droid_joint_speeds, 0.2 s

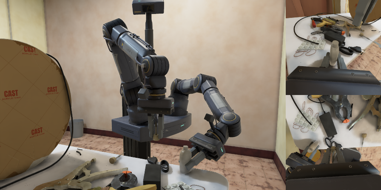R joints 37 17 17 98 -27 61 -124, 412 -414 119, 0 0 -100, -91 -42 0, 19. L joints -34 94 -2 33 56 58 77, 497 -364 28, -26 -85 -46, -96 29 0, 22. Torso joints 401. Camera 844 -870 326, -73 67 -12, 68 73 -2

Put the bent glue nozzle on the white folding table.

[0.38, -0.27, -0.14, 0.38, 0.11, -0.27, -0.39, 0.87, 0.00, 0.00, 0.00, -0.01, 0.00, 0.00, 0.00, 0.84, 0.000]
